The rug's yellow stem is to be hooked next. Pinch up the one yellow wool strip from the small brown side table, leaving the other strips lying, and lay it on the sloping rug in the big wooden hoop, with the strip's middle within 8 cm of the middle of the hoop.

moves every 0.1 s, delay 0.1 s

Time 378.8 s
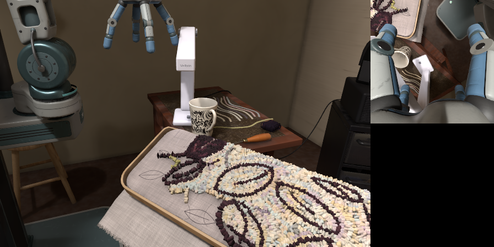C525 R469529443500600500466500594160t500407658i593500658m500593658r407500658e407472419

hold
R500497500e500497500
R500490500r498500499e500490500
R500482500e500482499
R500475500e501478497
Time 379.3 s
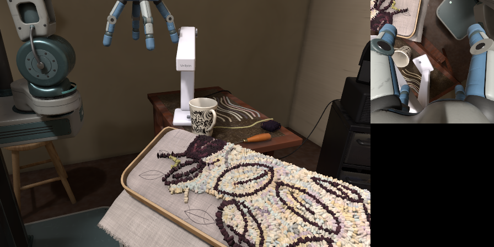C525 R469526443500600500466500594160t500407658i593500658m500593658r407500658e407471419

R500473500r498500499e501477496
R500474500r500500501e500477498
R500479500r501500501e499478503
R500487500e499485505
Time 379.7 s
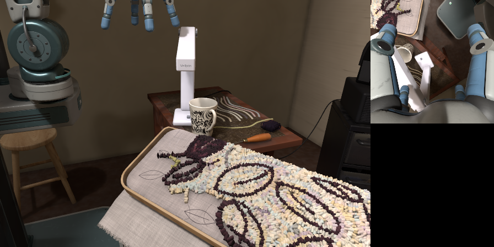C525 R469515443501600500466501594160t500407658i593500658m500593658r405500657e407461417

Rr501500500e499494503
R500500500
hold
hold
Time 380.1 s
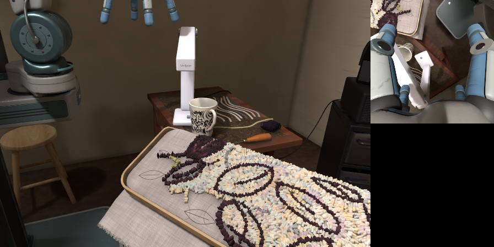C525 R469513443500600500466500594160t500407658i593500658m500593658r407500658e407457419

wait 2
R504500501
R511499504501499499500
R519499507
R526499508502499498500e513500513
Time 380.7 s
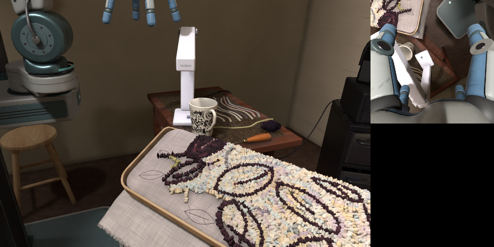C525 R470513443500600500466500594160t500407658i593500658m500593658r407500658e408457419

R532498510502498497500e514500518
R537496512502498495500e517500521
R541495513502498494500e520500524
R543494512502498494500e520499527
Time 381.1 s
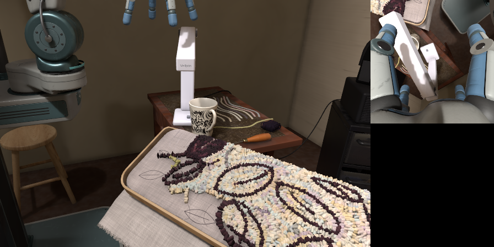C525 R484513448504600504463498593160t500407658i593500658m500593658r407500658e416457426

R542493511501498493500e519499530
R540493510500498492500e516500531
R537493508498498492500e513501531
R532493506497498493500e510500531
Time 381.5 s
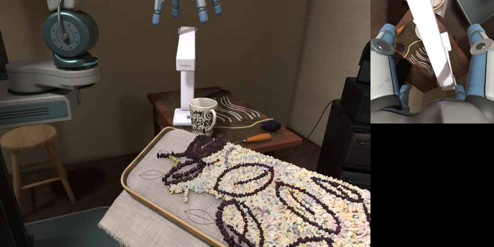C525 R502511453512599506460499592160t500407658i593500658m500593658r407500658e425457437

R526494504497498493500e508499530
R521495502497499494500e505500528
R516496500497499495500e503500524
R511497499497499496500e501500519
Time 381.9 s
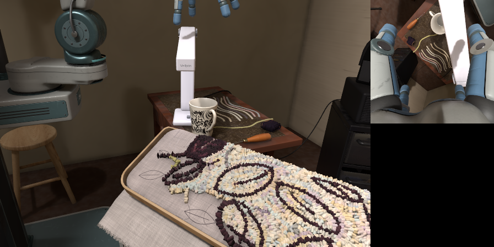C525 R514509454520598503458506590160t500407658i593500658m500593658r407500658e430456448

R507498499498500497500e500500514
R503498499499500498500
hold
hold
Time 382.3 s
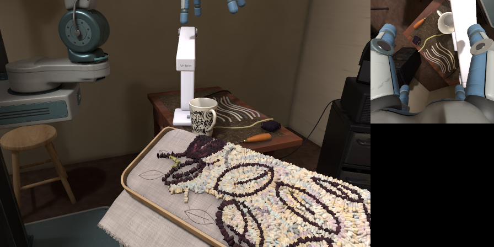C525 R517509454524597501457510590160t500407658i593500658m500593658r407500658e430457453

hold
R512504503500500502500t500502500i498500500m500498500r502500500
R524509506500500503500t500512500i488500500m500488500r512500500
R533521508499500504500
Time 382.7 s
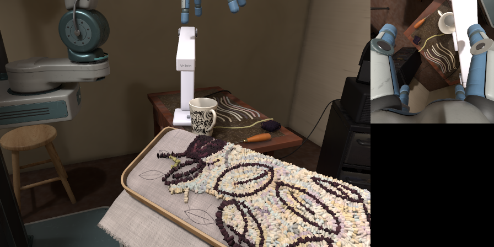C525 R519509454523597501457509590160t500407658i593500658m500593658r407500658e433457453

R534530508499500504500t500511499i489500499m500489499r511500499
R532538507500500504500t500511499i490500499m500490499r510500499
R529543506500500503500t500512500i489500500m500489500r511500500
R525545505500500503500t500513500i488500500m500488500r512500500
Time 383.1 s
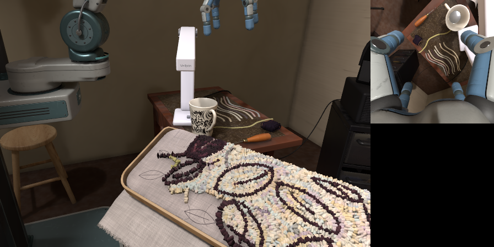C525 R532521458517599500456507590137t500423657i579500657m500579657r421500657e450460456

R522546506500500503500t500513500i488500500m500488500r512500500
R520548505500500503500t500512500i488500500m500488500r512500500
R518549504500500503500t500512500i488500500m500488500r512500500
R516549503500500503500t500512500i488500500m500488500r512500500
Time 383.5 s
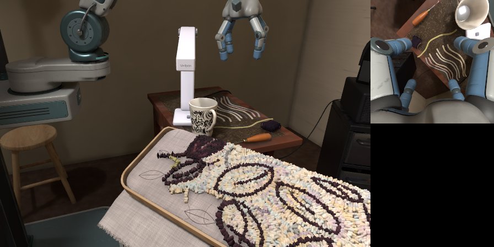C525 R542540460511599500456505590107t500439657i565500657m500565657r435500657e463467457

R514550503500500504500t500512500i488500500m500488500r512500500
R512551502500500504500t500512500i488500500m500488500r512500500
R511550502500500503500t500512500i488500500m500488500r512500500
R509547502500500503500t500512500i488500500m500488500r512500500
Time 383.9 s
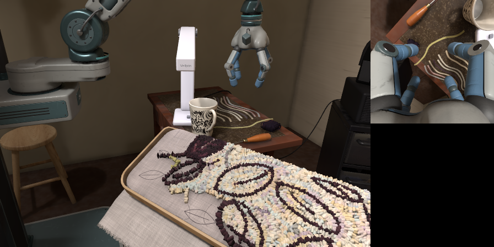C525 R547559461505600500456502590082t500452657i553500658m500553658r447500658e476477457

R507543502500500503500t500512500i488500500m500488500r512500500
R505535501t500505500i488500500m500488500r513500500
R503525501t500505500i489500500m500489500r511500500
R501513500i494500500m500494500r506500500
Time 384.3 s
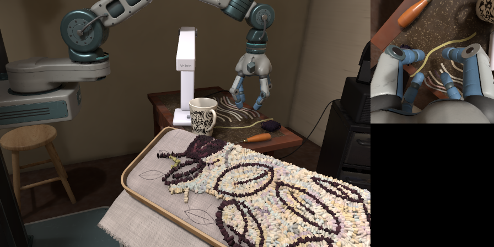C525 R551580462500600500456500590050t500467657i537500658m500537658r463500658e484488458

R500504500500500500500t500503500i496500499m500496499r504500499
R500500500t500509497i488500495m500488495r512500495
Rt500501500i499500500m500499500r501500500
R500502501t500498501
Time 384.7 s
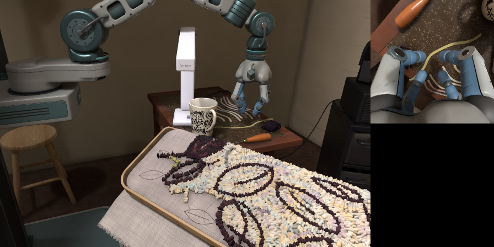C525 R552583462500600500456500590037t500472657i528500656m500528656r472500657e485490458

R501512502500501500500
R502523504
R502528504500501500500
R501526503
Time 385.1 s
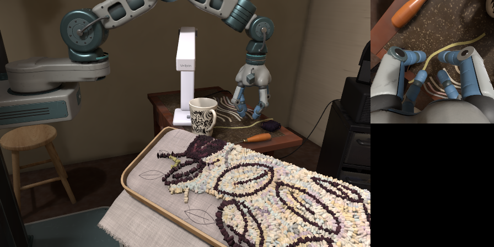C525 R552587462500600500456500590039t500470658i529500657m500529657r471500657e487493458

R500520501
R500515500
R500508500
hold
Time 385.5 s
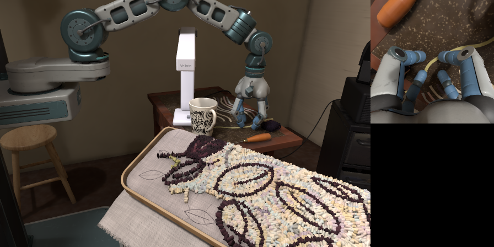C525 R552597463500600500457500590040t500470658i529500657m500529657r471500657e489498459

hold
R500503500t500506500i496500501m500495500r505500500
R500502500
Rt500506499m500495500
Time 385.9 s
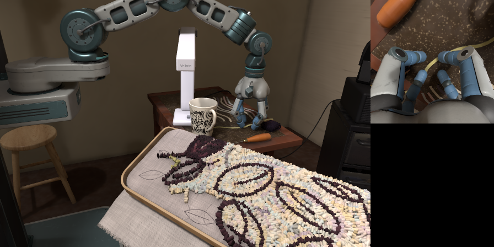C525 R552597463500600500457500590035t500473658i527500657m500527658r473500657e489498459

R500502500t500506500i496500500m500495500r504500500
Rt500505500i496500500m500495500r504500500
Rt500505500i496500500m500495500r504500500
Rt500505500i496500501m500495500r504500501
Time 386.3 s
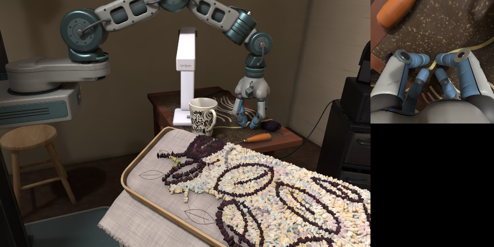C525 R552597463500600500457500590022t500480658i522500657m500522658r478500657e489498459

Rt500505500i497500501m500495500r504500501
Rt500505500i497500501m500495500r504500501
Rt500505500i496500500m500495500r505500500
Rt500505500i496500500m500495500r505500500
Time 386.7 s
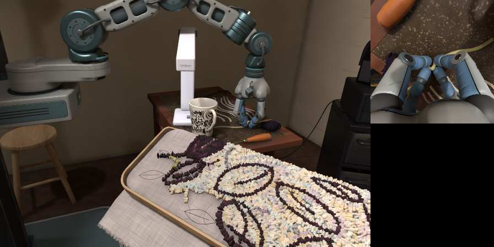C525 R552597463500600500457500590011t500486658i517500657m500516658r483500658e489498459

Rt500505500i496500500m500495500r505500500
Rt500506500i496500501m500495500r505500500
R499502500t500506500m500494500r506500500
Rt500508499i495500500m500494499r507500499
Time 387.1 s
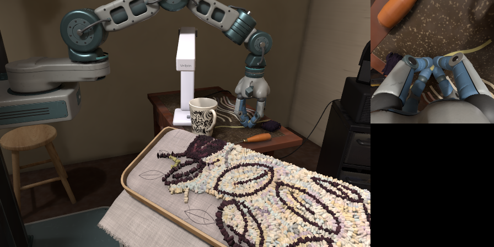C525 R552597463500600500457500590003t500490659i514500658m500512658r487500658e489498459

Rt500504498i493500499m500492499r508500499
R499502500i492500498m500491498r509500498
R499494500i493500498m500490497r506500497
R499482500t500518491i480500488m500479487r522500487
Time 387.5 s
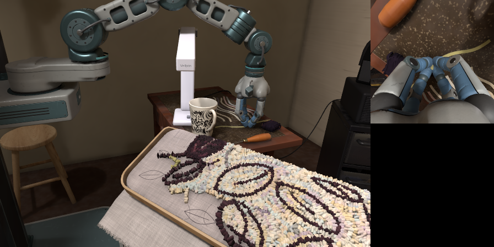C525 R552597463500600500457500590002t500490660i513500660m500511660r488500660e489498459

R499467499t500529482i465500474m500464472r537500472
R499456499500501499500t500536474i455500461m500454458r547500459
R499452498m500455459
R499451497500500499500i457500462r545500460
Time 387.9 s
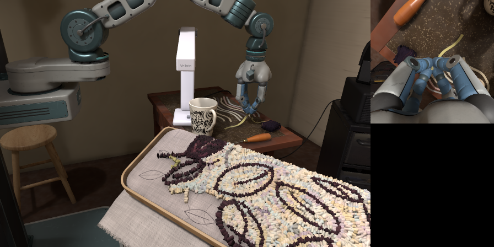C525 R552584463501600500457500590000t500491659i511500659m500509660r489500659e485491459

R499450495
R498452494500500498500
R497458491
R497466490500500499500
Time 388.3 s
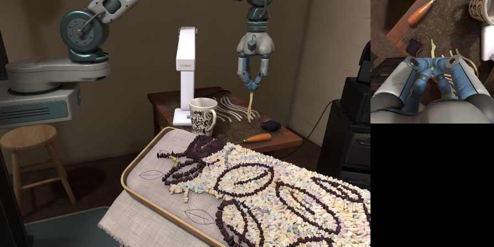C525 R552563461504600500457501590000t500491659i510500658m500509660r489500659e479481457

R498481492
hold
R500500500
hold
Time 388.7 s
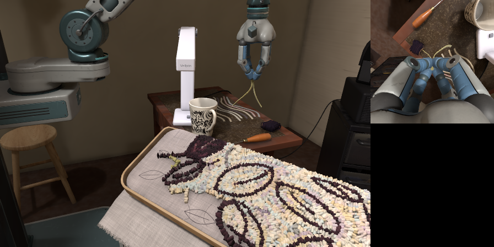C525 R551554458504600500457502591000t500491659i510500658m500509660r489500659e476478456

hold
R495496486
R490493469
R486490455500500501500
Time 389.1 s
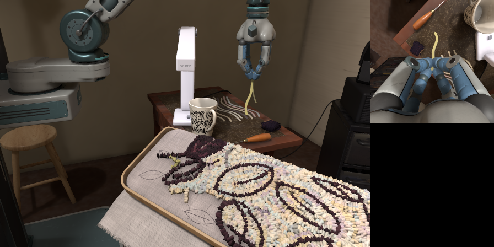C525 R549553455504600500457502590000t500492659i510500658m500509660r489500659e476477455

R484490451
R482492450
R480494450500500501500
R480496449
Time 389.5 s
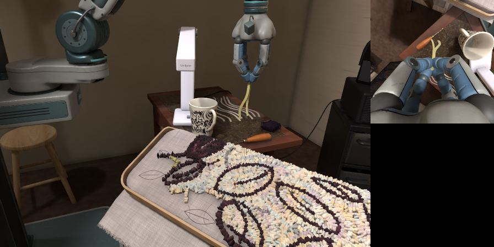C525 R542549434504600500457502590000t500492659i510500658m500509660r489500659e470472444

R480498449
R480499449500500501500
R479502449
R480506450500500501500
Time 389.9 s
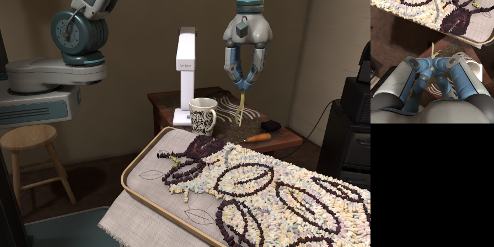C525 R533549412503600500457501590000t500492659i510500658m500509660r489500659e465469434

R481510450
R482515451
R483520453500500501500
R486527457
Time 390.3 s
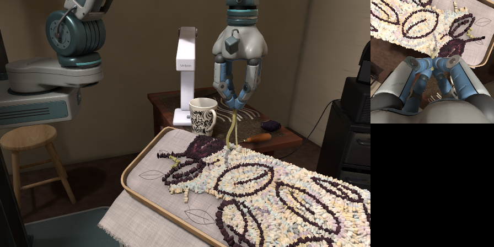C525 R525554391502600501457500590000t500492659i510500658m500509660r489500659e462469423

R490534461
R495539468499500501500
R500541476
R504539484
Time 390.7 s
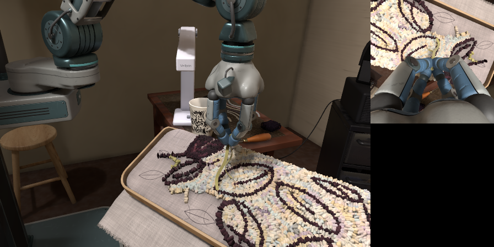C525 R521566377500600501457499590000t500492659i510500658m500509660r489500659e464475412

R506536489
R507531493
R506526495
R506520496
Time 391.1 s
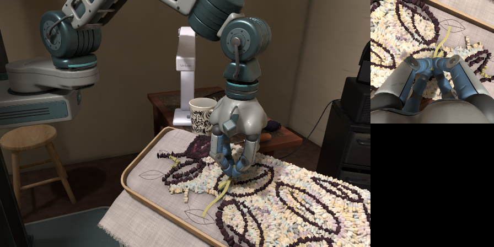C525 R524584371500600500457500590000t500492659i510500658m500509660r489500659e470484406

R504515496
R503509498
hold
hold
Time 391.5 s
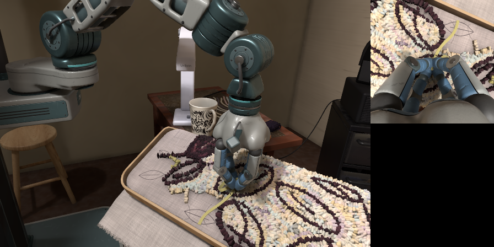C525 R525589370500600500457500590000t500491659i510500658m500509660r490500659e472489404

hold
R500498500t500533476i458500463m500455461
R500497500t500526481i466500471m500464470r537500469
R500496500t500501494i493500490m500492488r509500489
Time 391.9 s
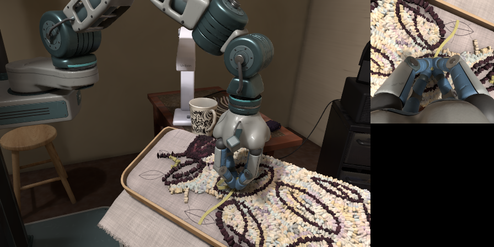C525 R525589370500600500457500590000t500491659i510500658m500509660r490500659e472489404

R499494500t500475500i521500499m500522497r479500498
R500485500t500474500i529500500m500530499r472500499
R500475500t500473500i529500502m500530501r470500501
R500462500t500487499i516500501m500516501r484500501
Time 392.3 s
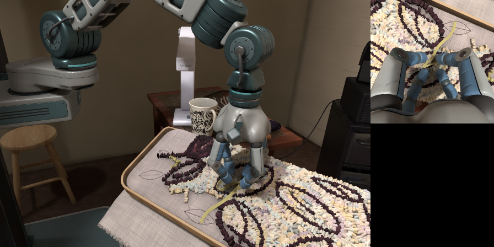C525 R525584370500600500457500590041t500469658i529500657m500530657r471500657e471487405

R500453500i505500500m500505500r495500500
R500449500t500499500e492486509
R500452501
R500461501
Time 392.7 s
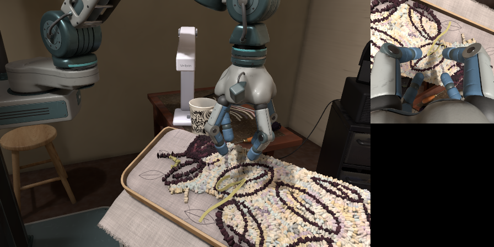C525 R525564370501600500457500590060t500461657i539500657m500539657r461500657e467480408

R499471500
R499484499
hold
hold
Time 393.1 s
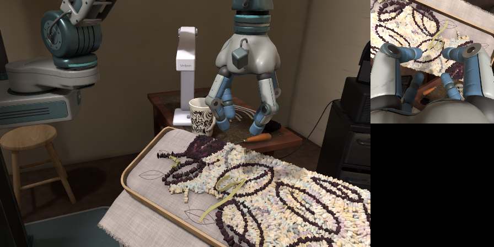C525 R525554370500600500457500590059t500461657i539500657m500539657r461500657e465477409

hold
hold
hold
hold
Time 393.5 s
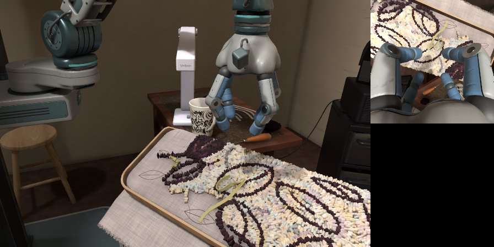C525 R525554370500600500457500590059t500461657i539500657m500539657r461500657e465478409

hold
hold
hold
hold
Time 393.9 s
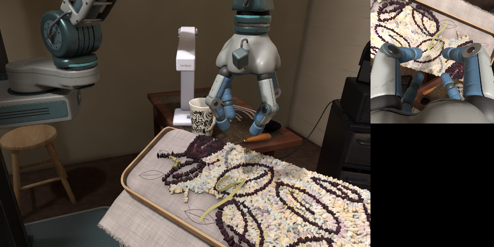C525 R525554370500600500457500590059t500461657i539500657m500539657r461500657e465478409

done
